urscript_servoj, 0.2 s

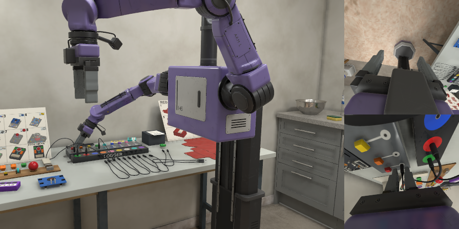R joints 100 102 50 69 -47 -36 -36, 369 -752 68, 54 -12 -83, 14 99 -5, 19. L joints 156 0 15 79 22 -93 43, 536 151 429, 0 0 -100, 0 -100 0, 94. Torso joints 833. Base. Camera 722 899 503, -49 -85 -16, -87 50 1
servoj([1.7377, 1.7874, 0.8673, 1.2077, -0.8194, -0.6288, -0.6267]) # right
rq_move(204) # right
servoj([2.7206, -0.0069, 0.2659, 1.3805, 0.3779, -1.6164, 0.7513]) # left
rq_move(0) # left
set_torso([0.833])
set_base([0.000, 0.000, 0.0000])

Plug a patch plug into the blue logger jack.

servoj([1.6679, 1.8669, 1.0301, 1.3039, -0.9523, -0.7366, -0.5034]) # right
servoj([2.7247, -0.0051, 0.2655, 1.3861, 0.3766, -1.6137, 0.7497]) # left
set_base([0.000, 0.000, 0.0002])
